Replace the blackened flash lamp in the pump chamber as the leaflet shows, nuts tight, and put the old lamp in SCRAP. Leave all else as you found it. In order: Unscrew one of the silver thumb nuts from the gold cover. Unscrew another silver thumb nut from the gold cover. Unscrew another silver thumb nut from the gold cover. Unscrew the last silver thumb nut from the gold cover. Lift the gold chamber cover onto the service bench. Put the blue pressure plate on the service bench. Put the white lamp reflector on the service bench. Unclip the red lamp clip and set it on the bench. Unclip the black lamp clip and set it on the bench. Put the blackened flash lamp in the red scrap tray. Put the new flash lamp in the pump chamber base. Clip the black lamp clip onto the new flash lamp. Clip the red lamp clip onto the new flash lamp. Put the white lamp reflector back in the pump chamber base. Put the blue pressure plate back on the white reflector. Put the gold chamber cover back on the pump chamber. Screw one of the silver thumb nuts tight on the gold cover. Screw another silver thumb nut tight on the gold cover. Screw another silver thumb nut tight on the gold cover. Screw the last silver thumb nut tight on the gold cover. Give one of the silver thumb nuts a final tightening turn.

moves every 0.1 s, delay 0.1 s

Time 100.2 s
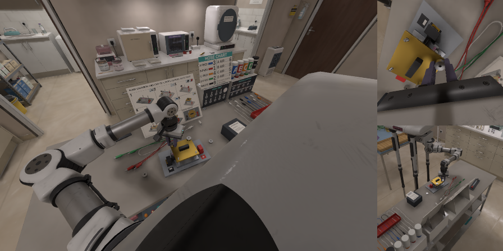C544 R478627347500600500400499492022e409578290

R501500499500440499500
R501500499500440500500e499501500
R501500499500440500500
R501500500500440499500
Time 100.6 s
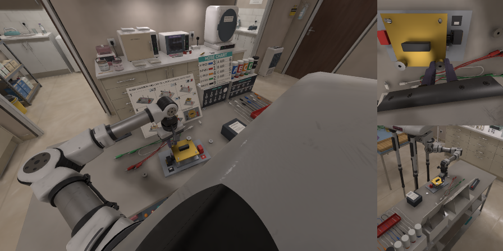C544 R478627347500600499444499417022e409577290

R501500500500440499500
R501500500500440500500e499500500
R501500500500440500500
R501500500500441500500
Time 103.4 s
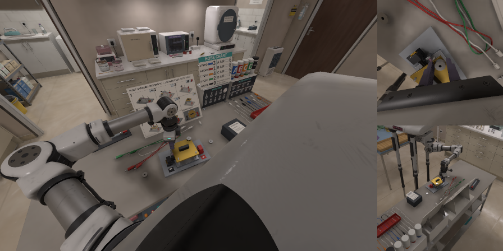C544 R478627347500600499519501598030e409570289

R500500500500560500500
R500500500500560500500e500506501
R500500500500559500500
R500500500501559500500
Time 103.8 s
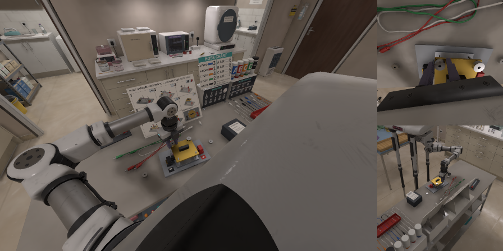C544 R478627347500600499589500546030e409572289

R500500500501560500500e500506500
R500500500500560500500
R500500500500560500500
R500500500500560500500e500507501
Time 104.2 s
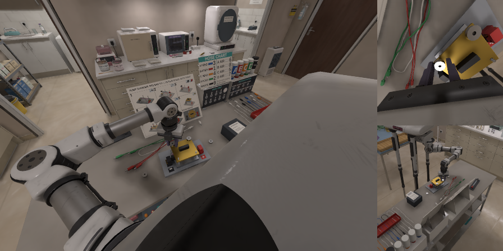C544 R478627347500600500591500459030e409574289

R500500500500560500500
R500501500500559500500
R500501500500559500500e500506501
R500500500500560500500
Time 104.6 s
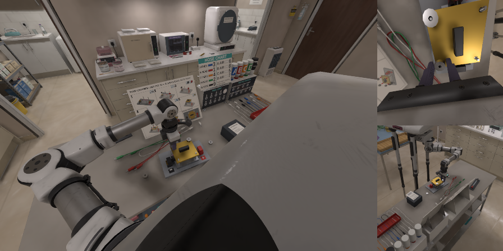C544 R478628347500600499515499401030e409577289

R500500500500560500500
R500499500500560500500
R500500500500560500500e500503501
R500500500500560500500
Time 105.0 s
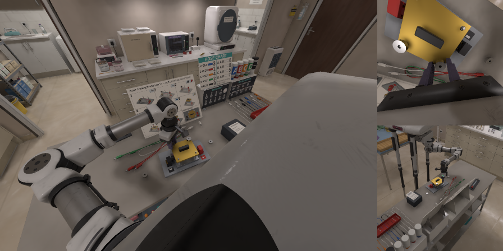C544 R478627347500600499440500420030e409578290

R500500500500555500500
R500499500500535500500
hold
hold
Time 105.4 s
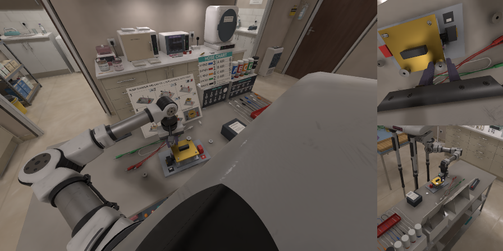C544 R478627347500600499408500462030e409578290

hold
R500501500500499500488
R500500500500497500500
R500500500500487500500
R500500500500475500500
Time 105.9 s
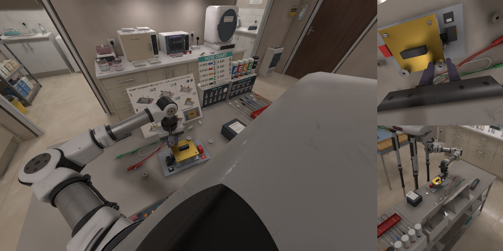C544 R478627347500600499411500454023e409578290

R501500500500460500500e500501501
R500500500500447500500
R500500500500441500500
R500500500500440500500e500498500
